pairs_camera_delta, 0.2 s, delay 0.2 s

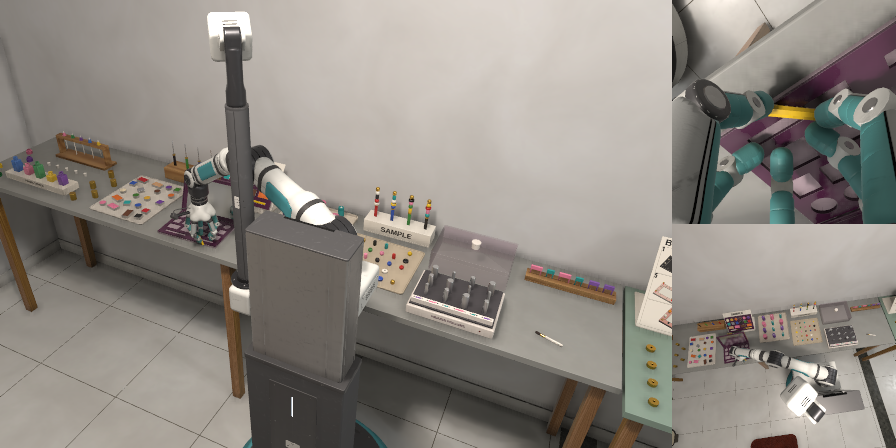R -499 45 2063, -4 84 55, 36 -50 79, 33, tips 0 -26 147, 32 5 145, 19 13 143, -16 19 146, -31 3 145. Base. Camera 1219, 4 -84 -55

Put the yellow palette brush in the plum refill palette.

position x=+2 y=-33 z=-22 grip=+3 thumb thumb_x=+0 thumb_y=+0 thumb_z=+0 index index_x=-7 index_y=-14 index_z=+2 middle middle_x=-3 middle_y=+8 middle_z=+4 ring ring_x=+1 ring_y=+2 ring_z=+0 little little_x=+6 little_y=-11 little_z=+1 | base forward=+0 left=+0 turn_left=+0.0
